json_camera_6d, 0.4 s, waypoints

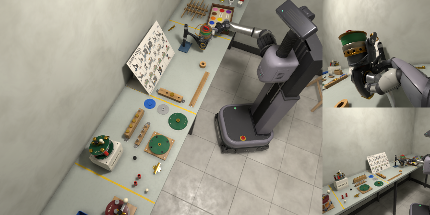R 331 -506 1901, -41 89 -19, -90 -44 -9, 35, tips 13 15 105, 20 63 106, 5 63 105, -8 34 56. Base. Camera 1515, 0 -50 -87
{"arm": {"position": [0.331, -0.506, 1.901], "rotation": [0.166, -0.130, -0.978, -0.895, -0.436, -0.094], "gripper": 0.035, "thumb": [0.013, 0.015, 0.105], "index": [0.020, 0.063, 0.106], "middle": [0.005, 0.063, 0.105], "ring": [-0.008, 0.034, 0.056]}, "base": [0.000, 0.000, 0.000]}

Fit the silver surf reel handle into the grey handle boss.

{"arm": {"position": [0.331, -0.506, 1.901], "rotation": [0.167, -0.131, -0.977, -0.895, -0.436, -0.094], "gripper": 0.020, "thumb": [0.013, 0.023, 0.105], "index": [0.020, 0.054, 0.106], "middle": [0.005, 0.055, 0.105], "ring": [-0.008, 0.034, 0.056]}, "base": [0.000, 0.000, 0.000]}
